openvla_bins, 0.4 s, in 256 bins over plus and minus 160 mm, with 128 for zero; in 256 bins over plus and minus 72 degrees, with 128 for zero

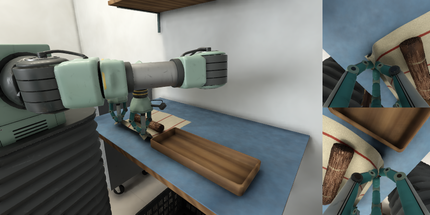R -77 97 715, 3 94 34, -72 25 -64, 2, tips 0 -2 146, 8 9 146, -12 7 141. L -203 57 843, 2 94 34, 72 -25 64, 2, tips 0 2 147, 7 -10 147, -11 -6 140. Base. Camera 368, -3 -94 -33

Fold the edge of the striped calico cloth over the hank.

156 97 145 128 128 128 16 128 128 128 128 128 128 128 128 128 156 96 145 128 128 128 23 128 127 127 128 128 128 129 128 128 128 128 128
